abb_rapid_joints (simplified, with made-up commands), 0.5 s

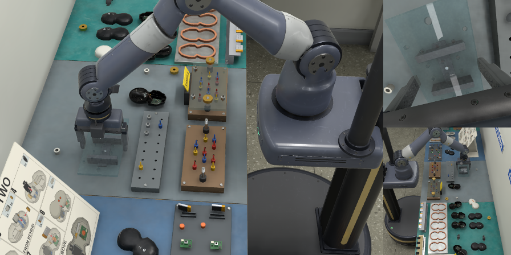R joints -13 59 70 0 50 -75, 587 123 833, 1 0 -100, -100 2 -1, 103. Torso joints 528. Base. Camera 313 1020 1902, 3 -67 -74, -100 -5 0
MoveAbsJ [-13.2,59.4,70.2,-0.2,50.0,-75.5], v10, fine, tool0;
g_MoveTo 103.4;
Set_torso [527.9];
Set_base [0.0,0.0,0.0];

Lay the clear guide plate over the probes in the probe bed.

MoveAbsJ [-13.1,58.6,70.3,0.1,50.6,-75.7], v20, fine, tool0;
g_MoveTo 93.4;
